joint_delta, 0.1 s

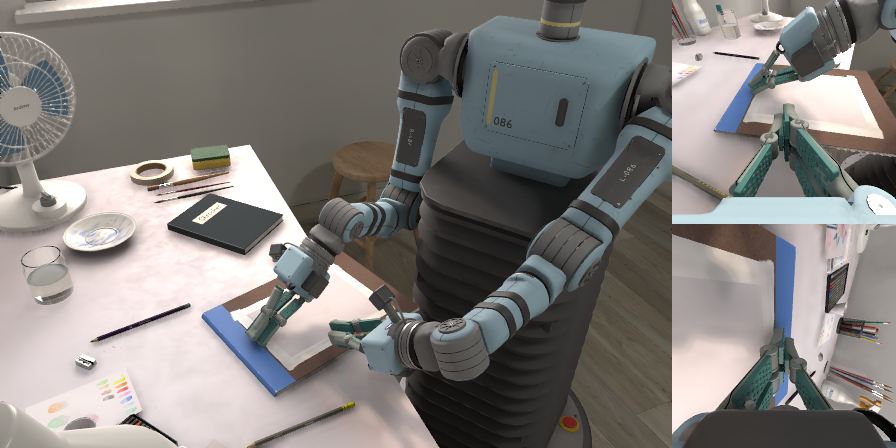R joints 7 1 110 -12 -65 -76, 509 -260 776, 78 -19 -59, 58 -14 80, 0. L joints 47 -16 42 51 -87 92, 470 -123 809, -12 -87 -47, -99 14 0, 0. Torso joints 246. Camera 1026 258 1459, -69 -48 -55, -57 82 -1

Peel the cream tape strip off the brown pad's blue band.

R487491514498486497500
